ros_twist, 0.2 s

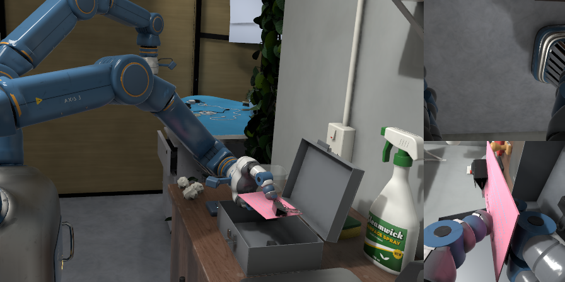R 590 -91 109, 31 -94 -13, -3 13 -99, 0, tips 0 -12 116, 15 9 120, -15 9 120. L 420 590 214, 0 0 -100, 0 -100 0, 115, tips 0 72 116, 15 -71 117, -15 -71 117. Camera 261 -894 449, 24 94 -26, 97 -24 5

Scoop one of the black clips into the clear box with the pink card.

right_twist: {linear: {x: -0.012, y: 0.019, z: 0.022}, angular: {x: -0.09, y: -0.04, z: 0.13}}
right_gripper: {position: 0.000}
right_thumb: {thumb_x: 0.000, thumb_y: 0.000, thumb_z: 0.000}
right_index: {index_x: 0.000, index_y: 0.000, index_z: 0.000}
right_middle: {middle_x: 0.000, middle_y: 0.000, middle_z: 0.000}
left_twist: {linear: {x: 0.000, y: 0.000, z: 0.000}, angular: {x: 0.00, y: 0.00, z: 0.00}}
left_gripper: {position: 0.115}
left_thumb: {thumb_x: 0.000, thumb_y: 0.000, thumb_z: 0.000}
left_index: {index_x: 0.000, index_y: 0.000, index_z: 0.000}
left_middle: {middle_x: 0.000, middle_y: 0.000, middle_z: 0.000}
